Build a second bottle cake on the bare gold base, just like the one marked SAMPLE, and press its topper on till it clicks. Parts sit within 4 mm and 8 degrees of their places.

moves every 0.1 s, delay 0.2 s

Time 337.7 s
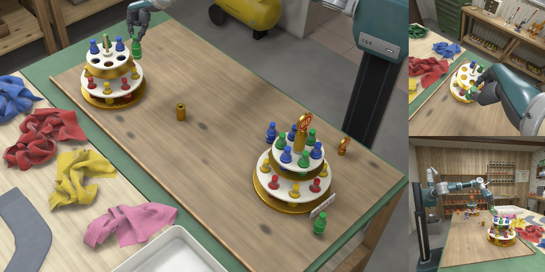C548 R440729565478594474425500566005t516532625i516560626m507544565r490542558l478541553e527696621

R477512519500501501500
R487512511
R495509504
R500504501
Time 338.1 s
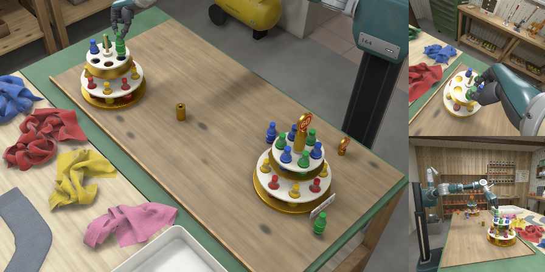C548 R429735574477594475426500568005t516532625i516560626m507544565r490542558l478541553e526698619

hold
hold
hold
hold
hold
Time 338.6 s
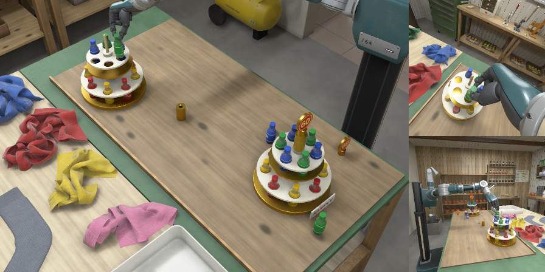C548 R428736574477594475426500568005t516532625i516560626m507544565r490542558l478541553e526698619

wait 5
R503499499
hold
R503498500t499508498
hold
hold
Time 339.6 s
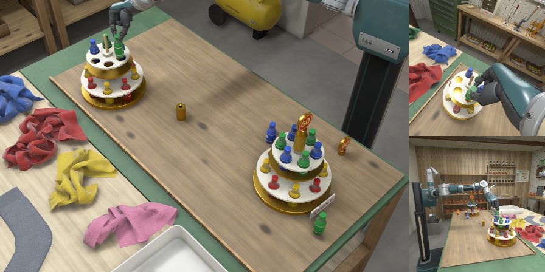C548 R428736573477594475426500568005t515532625i516560626m507544565r490542558l478541553e526698619

hold
R503499500
R504500500
R504501500
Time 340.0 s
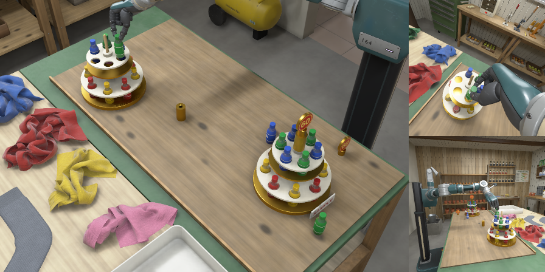C548 R429736573477594475426500568005t514532625i516560626m507544565r490542558l478541553e526698619

R503502500
R502503500
R502504501
R502504501t502508498
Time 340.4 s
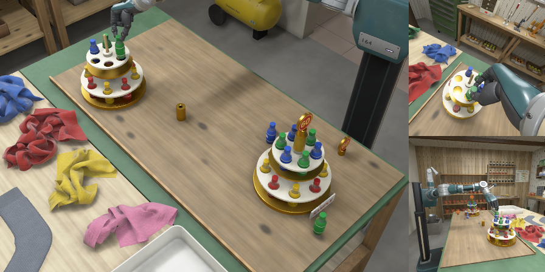C548 R429737573477594475426500568005t514532625i516560626m507544565r490542558l478541553e526699620

R502504500
R502504500
R502504500
R501504501499500500500
